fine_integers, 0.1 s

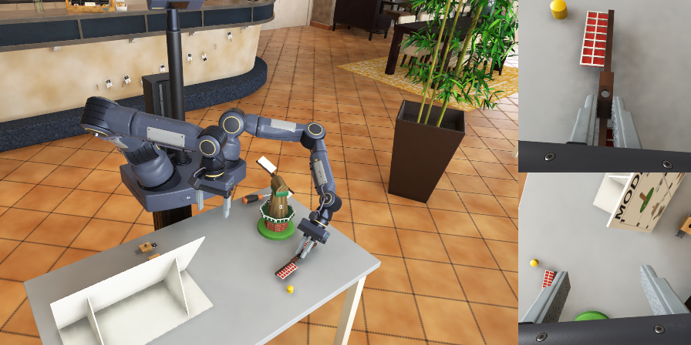R 494 -164 341, 0 0 -100, -86 -51 0, 73. L 556 177 31, 9 -66 -74, -99 -14 0, 15. Base. Camera 1257 -631 1018, -66 54 -52, 61 79 5
49433,-16414,34091,-27275,15563,29,7337,55577,17667,3105,19304,-16787,7415,1471,0,0,0

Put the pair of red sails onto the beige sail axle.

49426,-16410,34097,-27277,15565,37,7337,55482,17583,7216,19293,-16786,7421,71,6,-2,0
